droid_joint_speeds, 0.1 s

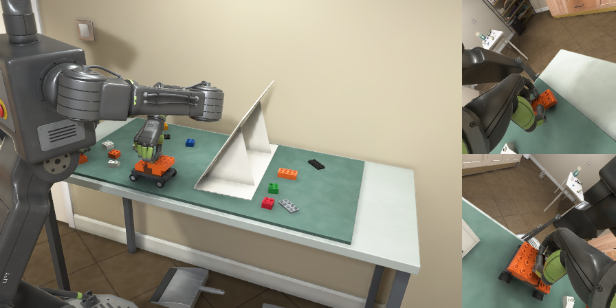R joints 76 12 -98 89 107 -101 -125, 325 -44 85, 0 -1 -100, -90 -43 1, 0, tips 18 39 103, 20 50 103, 6 44 75, -10 40 66, -21 39 59. L joints 52 61 -85 119 92 -92 -119, 218 260 28, 0 1 -100, 100 5 0, 8, tips 18 -31 106, 18 -63 108, 7 -45 63, -10 -43 56, -22 -42 50. Torso joints 459. Base. Camera -324 -979 693, 65 61 -45, 69 -72 4

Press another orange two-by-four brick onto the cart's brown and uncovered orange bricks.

[0.04, 0.02, 0.04, 0.06, 0.04, -0.04, 0.05, 1.00, 0.000, 0.000, 0.000, 0.000, 0.000, 0.000, 0.000, 0.000, 0.000, 0.000, 0.000, 0.000, 0.000, 0.000, 0.000, 0.00, 0.00, 0.00, 0.01, 0.00, 0.00, 0.00, 1.00, 0.000, 0.000, 0.000, 0.000, 0.000, 0.000, 0.000, 0.000, 0.000, 0.000, 0.000, 0.000, 0.000, 0.000, 0.000, -0.001, 0.000, 0.000, 0.00]
